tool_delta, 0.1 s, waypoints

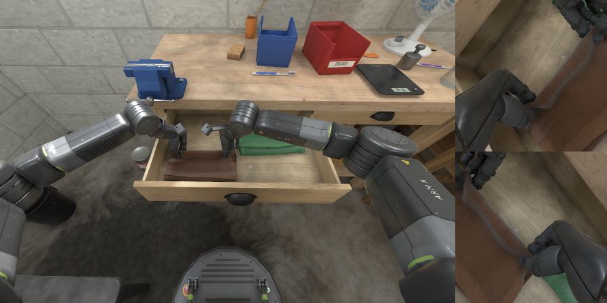R -3 522 375, 1 97 -26, -33 25 91, 0, tips 23 37 125, 19 55 127, 3 47 125, -12 47 121, -28 49 109. L -177 522 376, 0 97 -25, -35 -24 -91, 2, tips 13 -35 124, 22 -52 126, 4 -52 127, -13 -47 122, -28 -48 109. Base. Head 0 46. Camera 1272, 0 81 59, 100 0 0

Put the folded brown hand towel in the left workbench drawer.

R500501500499500500500t496529487i500478491m502492495r500500501l500500500 L499500500500500500498t504471488i498518492m500510495r500499500l500499500 B500499500 E499500
